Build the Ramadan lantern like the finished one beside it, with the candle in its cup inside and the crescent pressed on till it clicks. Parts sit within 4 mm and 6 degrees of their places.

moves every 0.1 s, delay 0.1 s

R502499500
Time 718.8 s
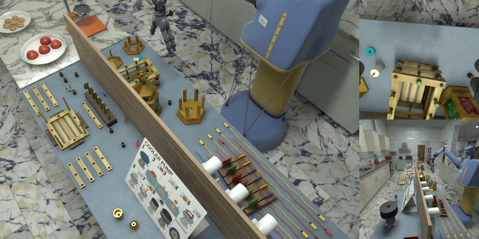C557 R475788574499600500561501421152t500408677i515590678m485590678e496669677

R501497500
R501493500e499497501
R502487500e498491501
R502482499e498485501
R502478499e499482501
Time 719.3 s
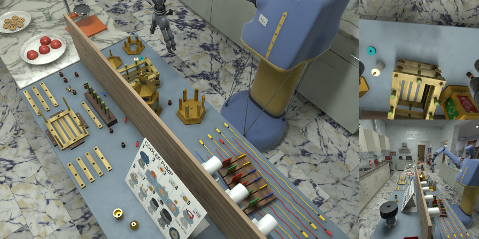C557 R475784574500600500561500421152t500408677i515590678m485590678e496665677

R501473500e500480502
R501472500e500479502
R502476500e499480501
R502477500e499481500
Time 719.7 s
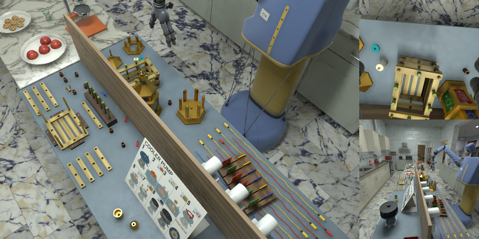C557 R475773574499600500561500421152t500408677i515590678m485590678e496655677

R502478500e499482501
R502478499e499482501
R502480500e498483501
R501479500e498482501
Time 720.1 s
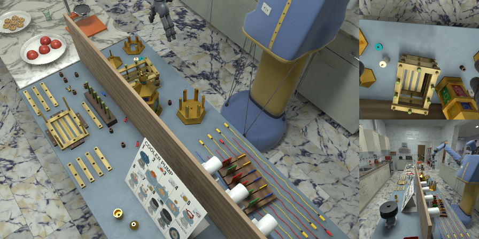C557 R475764574499600500561500421152t500408677i515590678m485590678e496646677

R501478500e498482501
R502478499e498482501
R502479500e498482501
R502477500e499481501
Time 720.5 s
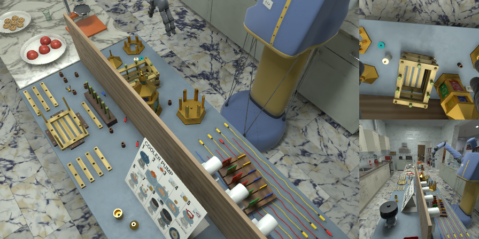C557 R475757574500600500561500421152t500408677i515590678m485590678e496639677

R502478500e499482501
R502478499e499483501
R502480499e498484501
R502480500e498483501
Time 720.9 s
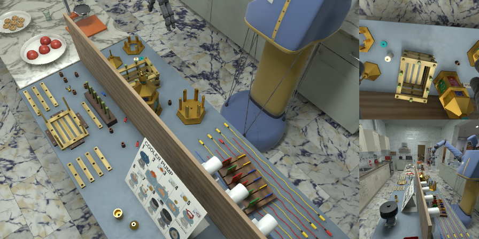C557 R475747574499600500561500421152t500408677i515590678m485590678e496628677

R502480500e498482501
R502481500e497483501
R502485500e496486500
R501491500e497493501
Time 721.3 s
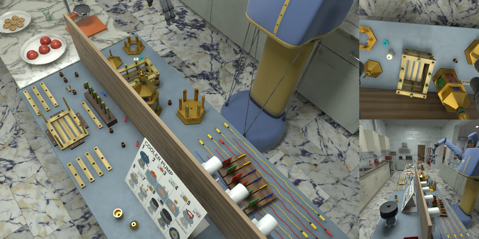C557 R475740574500600500561500421152t500408677i515590678m485590678e496622677

R501496500
hold
hold
hold
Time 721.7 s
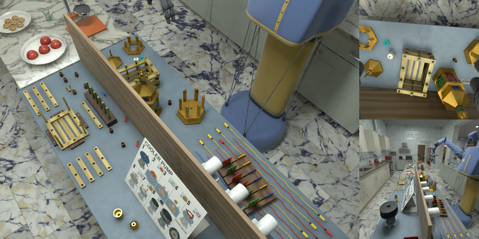C557 R475738574500600500561500421152t500408677i515590678m485590678e496620677

B501501501
B505503505
B512506512
B519510519
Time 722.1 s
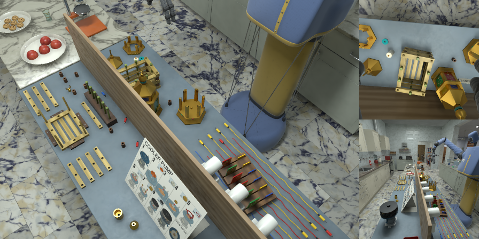C557 R475738569499600500563500422152t500408677i515590678m485590678e493619671

B526514526
B532517532
B538521537
B542524542
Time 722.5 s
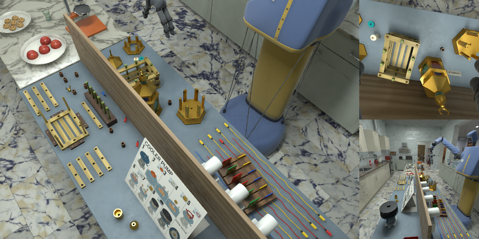C557 R472738538500600500570500428152t500408677i515590678m485590678e481619641

B545526546
B548527549
B550528551
B550528551
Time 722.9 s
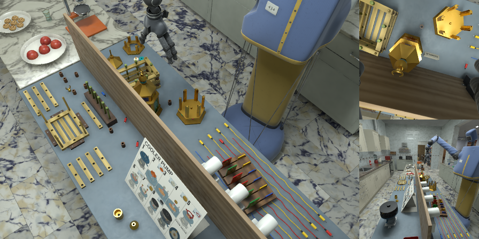C557 R475738490499600500579500439152t500408677i515590678m485590678e469619594

B549528550
B548527549
B546526546
B542524542
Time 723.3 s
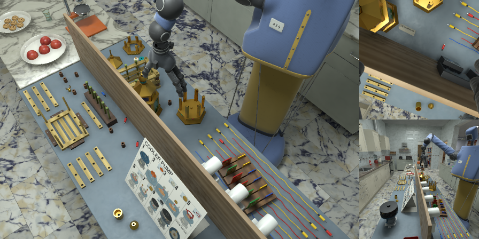C557 R484738443499600500587501451152t500408677i515590678m485590678e463619546

B538521538
B533518533
B526514527
B519511520
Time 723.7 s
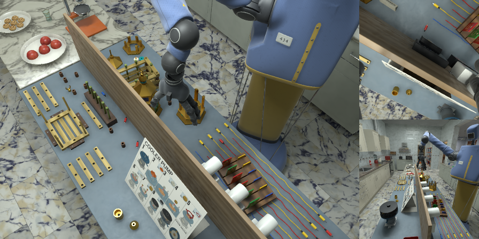C557 R495738411499600500592501460152t500408677i515590678m485590678e463619512

B513507513
hold
hold
hold
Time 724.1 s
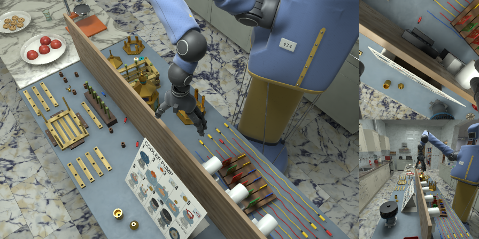C557 R498738405499600500593501463152t500408677i515590678m485590678e463620504

hold
hold
R499497502497500500500t500503500i500497500m500497500
R494494508494501499500t500512500i500489500m500489500
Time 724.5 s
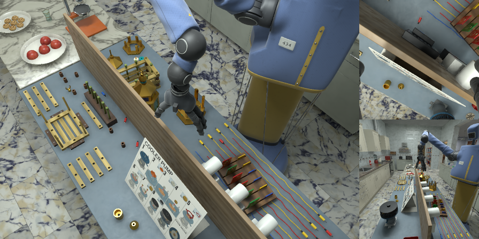C557 R498738405499600500593500463152t500408677i515590678m485590678e464619504

R489490515489501498500i500489500m500489500
R486488519486501498500t500510499i500490499m500490499
R485488520485501498500t500508499i500490499m500490499
R486489517486501498500t500507500i500489500m500489500
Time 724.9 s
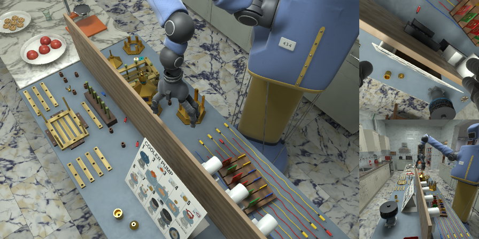C557 R492734411502598482592491462132t500422677i515576678m485576678e456628524

R487489514486501498500t500506500i500488500m500488500
R488490513487501499500t500506500i500488500m500488500
R488491514488501499500t500507500i500488500m500488500
R489491514489501499500t500508500i500488500m500488500
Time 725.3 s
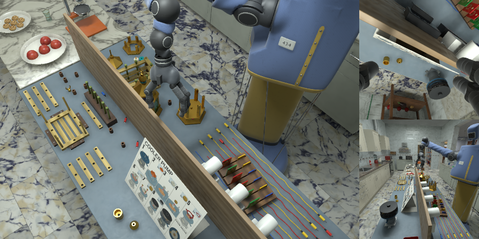C557 R485729417504592460591480464105t500432677i515560678m485560678e448656554

R491492511490501499500t500508500i500488500m500488500
R495494508493501499500t500509500i500488500m500488500
R499496504t500509500i500488500m500488500
R501498501t500510500i500488500m500488500
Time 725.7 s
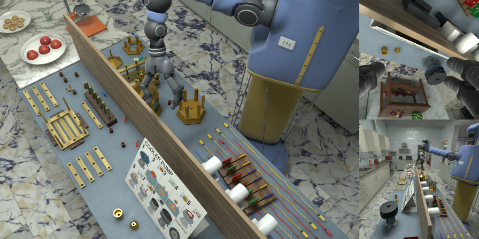C557 R481727421505587450590475465084t500441677i515547678m485547678e446672563

Rt500509500i500495500m500495500
Rt500511500i500495500m500495500
R501498501499500500500t500512500i500496500m500496500
Rt500512500
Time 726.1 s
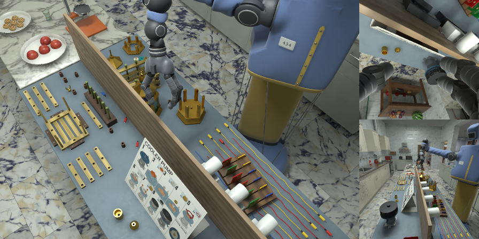C557 R481727421505587450590475465060t500455677i515537678m485537678e445674564

Rt500509499i500491499m500491499
Rt500503500i500499500m500499500
Rt500501500
hold
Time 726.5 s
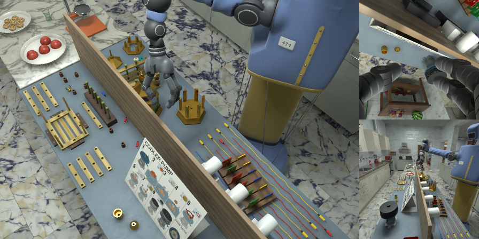C557 R481727421505587450590475465049t500463677i515534678m485534678e445674564

hold
R500498501500501500500
hold
R500498501500501500500
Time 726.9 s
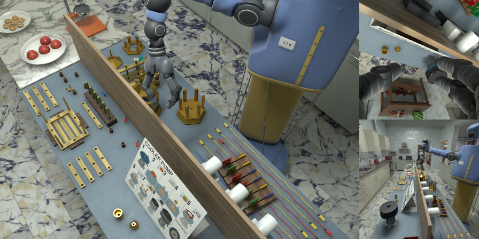C557 R481727421505587450590475465049t500463677i515535678m485535678e445674564

R499498501500501499500
R499499501500502499500
R498499501
R498498501499502500500
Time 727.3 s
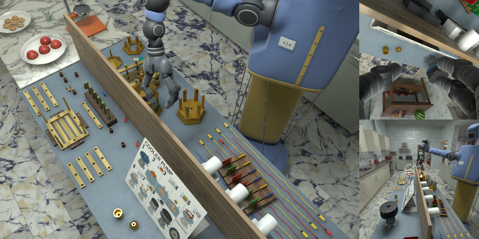C557 R479727421505587450589474463049t500463677i515535678m485535678e445675564

R498498501499502499500
R497498501500502499500e499510505
R496498501500502499500e500508505
R496498501500502499500e500508506
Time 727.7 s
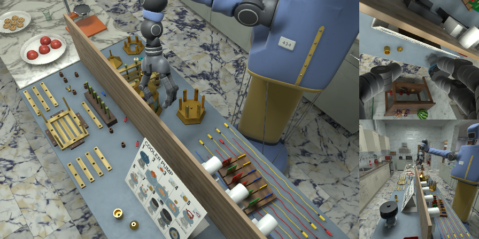C557 R477727421505586449587472460049t500463677i515535678m485535678e445677565

R496499501499503498500e501511504
R496499501499503498500
R496499501499503498500
R495499500500503499500
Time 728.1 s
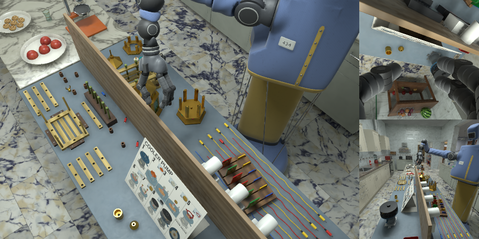C557 R475727422505585448585468457049t500463677i515535678m485535678e445680567

R495499500500503499500e500507504
R495499500499503498500e500513506
R495498501499504498500
R494499500500504498500
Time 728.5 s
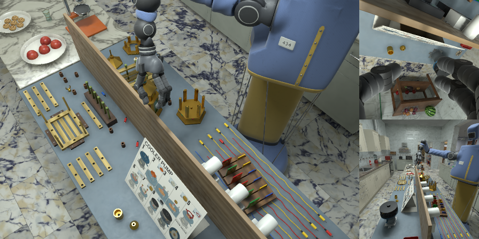C557 R472727422505585447582466454049t500463677i515535678m485535678e446681568

R494500499500504497500e498516503
R495500499499504497500e499518503
R495500500499503498500e499518503
R495500499499503498500e499517501
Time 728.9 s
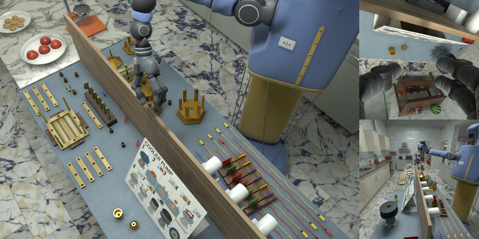C557 R469728421506584446578462450049t500463677i515535678m485535678e446684569

R495500498499504497500e498520500
R495500498499504497500e498521500
R495500498499504497500e498521499
R495500497500504497500e497520498
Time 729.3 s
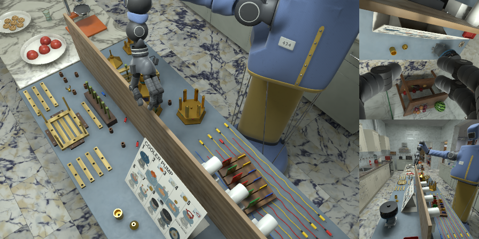C557 R466729421507583445573458446049t500463677i515535678m485535678e446687570

R495500496500503497500e496520496
R496501496500503497500e497520496
R496500495499504497500e497522494
R496501495499504497500e498521493
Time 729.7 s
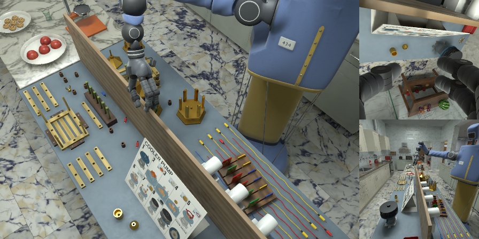C557 R463730419508582444567453442050t500463677i515535678m485535678e445692569

R497501494499503497500e497520495
R497501494500503496500
R497500493500504496500
R497499493499504497500
